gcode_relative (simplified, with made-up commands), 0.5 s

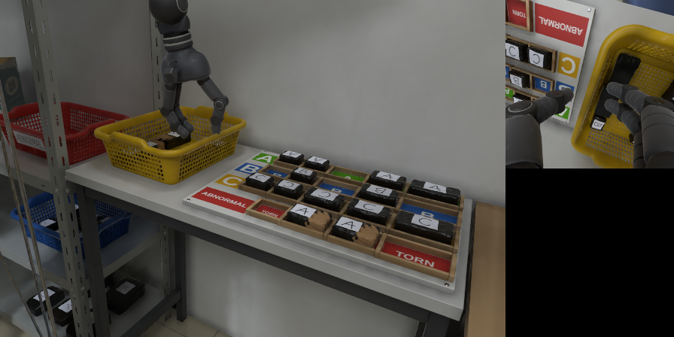R 525 -170 124, 19 -15 -97, -31 93 -20, 52, tips 0 -38 177, 15 37 178, -15 37 178. Base. Camera -123 -772 398, 76 52 -39, 59 -81 5

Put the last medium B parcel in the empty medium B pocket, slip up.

G91 G1 X-31.1 Y57.7 Z-2.8 A-2.2 B-3.1 C-11.8 S52.3
